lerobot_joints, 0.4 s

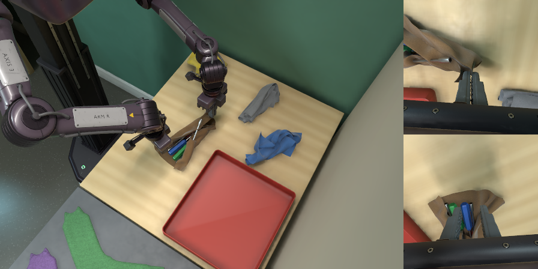R joints 59 32 -102 85 -51 -18 63, 410 -106 880, 0 14 -99, -96 29 4, 29. L joints 10 3 -17 74 -29 -75 40, 486 103 877, 8 -5 -100, 9 100 -4, 2. Torso joints 946. Base. Camera 799 -510 1957, -24 42 -88, 85 53 2
{"right_j1.pos": 58.7, "right_j2.pos": 32.1, "right_j3.pos": -102.4, "right_j4.pos": 84.6, "right_j5.pos": -51.0, "right_j6.pos": -18.3, "right_j7.pos": 63.1, "right_grip.pos": 26, "left_j1.pos": 10.0, "left_j2.pos": 3.3, "left_j3.pos": -16.7, "left_j4.pos": 74.0, "left_j5.pos": -29.4, "left_j6.pos": -75.2, "left_j7.pos": 40.1, "left_grip.pos": 2, "t1.pos": 945.7, "forward.pos": 0.0, "left.pos": 0.0, "turn_left.pos": 0.0}

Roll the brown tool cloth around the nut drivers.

{"right_j1.pos": 60.7, "right_j2.pos": 29.5, "right_j3.pos": -102.6, "right_j4.pos": 76.5, "right_j5.pos": -51.1, "right_j6.pos": -12.9, "right_j7.pos": 54.0, "right_grip.pos": 26, "left_j1.pos": 10.0, "left_j2.pos": 3.3, "left_j3.pos": -16.6, "left_j4.pos": 74.1, "left_j5.pos": -29.4, "left_j6.pos": -75.2, "left_j7.pos": 40.1, "left_grip.pos": 0, "t1.pos": 945.8, "forward.pos": -0.1, "left.pos": -0.1, "turn_left.pos": 0.0}
